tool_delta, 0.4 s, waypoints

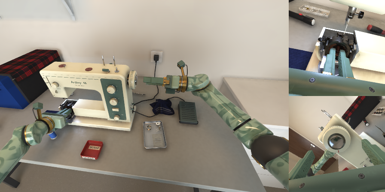R 15 290 461, -99 0 14, 11 60 79, 106. L -394 476 471, 12 34 93, 99 1 -13, 9. Base. Head -4 39. Camera 537, 0 63 78, 100 0 0

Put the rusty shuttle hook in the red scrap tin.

R500500500 L500502502500500500501 B500500500 E500501
